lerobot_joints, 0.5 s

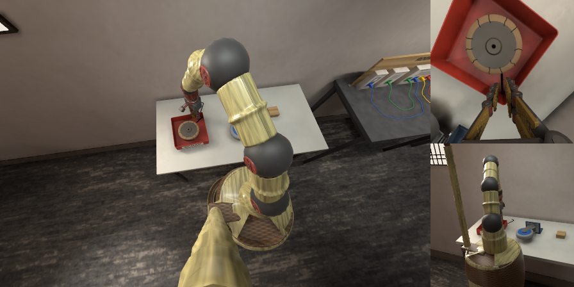R joints -30 30 23 91 -1 36 74, 549 300 897, 1 0 -100, 69 73 0, 15. Torso joints 260. Camera 34 194 1725, 36 -1 -93, -3 -100 0
{"j1.pos": -30.2, "j2.pos": 30.0, "j3.pos": 23.0, "j4.pos": 90.8, "j5.pos": -0.6, "j6.pos": 35.8, "j7.pos": 74.1, "grip.pos": 11, "t1.pos": 260.4}

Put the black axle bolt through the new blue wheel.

{"j1.pos": -30.1, "j2.pos": 32.5, "j3.pos": 24.2, "j4.pos": 89.9, "j5.pos": -0.7, "j6.pos": 33.0, "j7.pos": 74.1, "grip.pos": 11, "t1.pos": 260.4}
